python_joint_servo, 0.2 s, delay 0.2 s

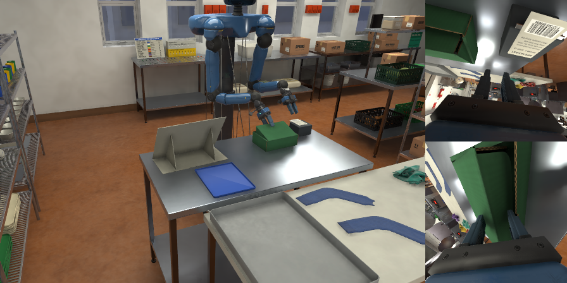R joints -37 -6 107 -18 -64 -52, 479 9 107, 65 14 -75, -76 3 -65, 50. L joints 6 -19 128 6 -64 -8, 464 230 169, 71 -3 -70, 4 100 0, 27. Torso joints 828. Base. Camera 2038 -1325 927, -79 45 -42, 49 87 2
right.servo_j([-0.650, -0.099, 1.867, -0.317, -1.113, -0.900])
right.gripper.move(0.050)
left.servo_j([0.097, -0.338, 2.238, 0.113, -1.118, -0.145])
left.gripper.move(0.027)
torso.move(0.828)
base.move(0.000, 0.000, 0.000)

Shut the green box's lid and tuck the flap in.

right.servo_j([-0.620, -0.040, 1.869, -0.219, -1.284, -0.954])
right.gripper.move(0.080)
left.servo_j([0.102, -0.334, 2.236, 0.116, -1.124, -0.151])
